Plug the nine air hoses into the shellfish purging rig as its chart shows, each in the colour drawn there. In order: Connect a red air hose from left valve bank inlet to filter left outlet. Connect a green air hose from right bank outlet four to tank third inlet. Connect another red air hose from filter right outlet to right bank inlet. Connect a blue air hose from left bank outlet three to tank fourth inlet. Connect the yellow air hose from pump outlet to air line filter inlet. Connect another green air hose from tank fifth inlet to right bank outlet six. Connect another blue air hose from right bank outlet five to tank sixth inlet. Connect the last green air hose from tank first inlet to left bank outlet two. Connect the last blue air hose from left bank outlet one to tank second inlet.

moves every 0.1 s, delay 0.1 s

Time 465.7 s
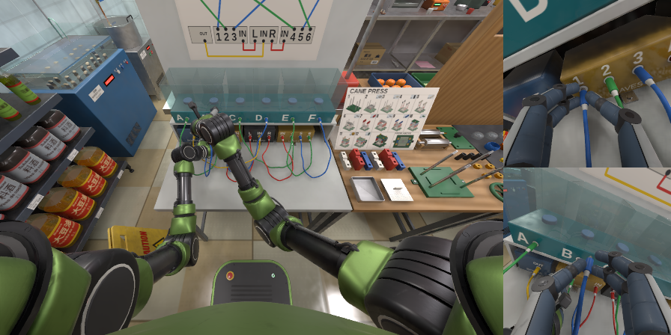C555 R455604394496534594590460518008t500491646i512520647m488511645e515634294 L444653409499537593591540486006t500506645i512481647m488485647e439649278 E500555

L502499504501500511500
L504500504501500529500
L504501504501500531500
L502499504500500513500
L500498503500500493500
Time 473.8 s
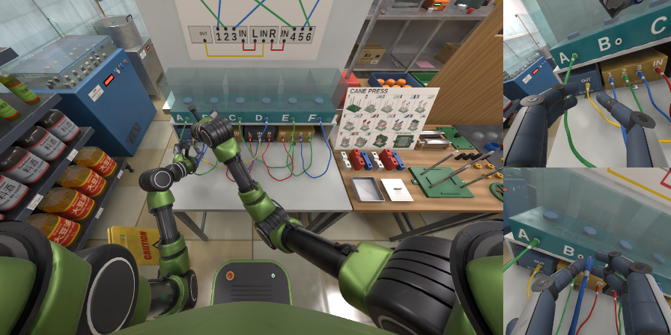C555 R454608393496534594590460519008t500491646i512520647m488511645e516635291 L430628374483526595591540505027t500522646i512479647m488479647e442654250 E500555

R495541516 L453462489496478499500
R496533521 L458475498496477499500
R497522523 L466487504496478499500
R499511521 L477498508497482499500
R500503517 L487502508498488499500
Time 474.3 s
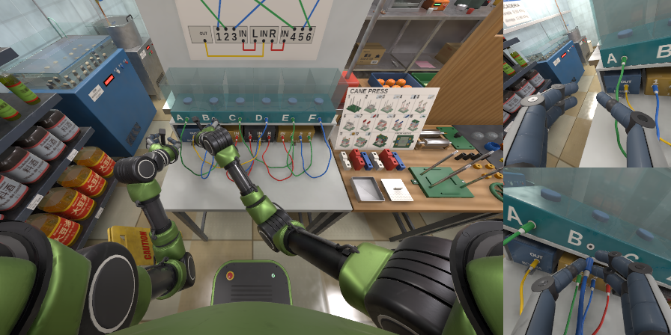C555 R451623400496534594590460518008t500491646i512520647m488511645e518637291 L410615371455532584586540531027t500522646i512479647m488479647e438653262 E500555

R501500510 L495503505499493500500
hold
hold
R501499499
hold
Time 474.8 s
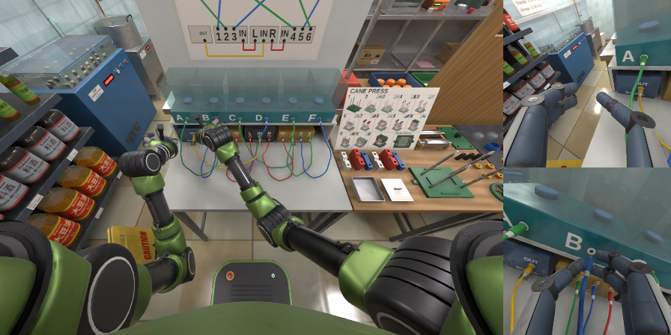C555 R451624405496534594590460518008t500491646i512520647m488511645e517635293 L406616373446534577582540540027t500522646i512479647m488479647e437652265 E500555

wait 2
R501498500500499502500
R502498502500499504500
R502498504499499507500
R503499505499499509500
R502498505499499508500
